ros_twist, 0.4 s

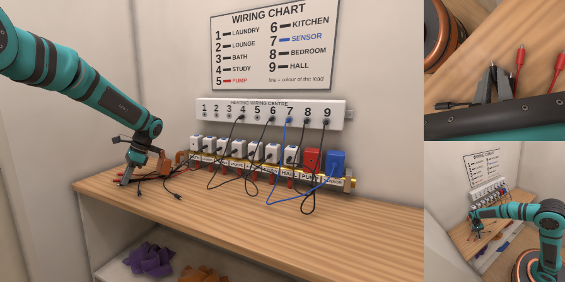R 661 176 19, -37 29 -88, 63 78 0, 12. Camera 80 -456 366, 88 41 -25, 42 -91 -2

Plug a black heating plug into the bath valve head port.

twist: {linear: {x: 0.014, y: -0.034, z: 0.132}, angular: {x: -0.08, y: -0.15, z: 1.21}}
gripper: {position: 0.000}
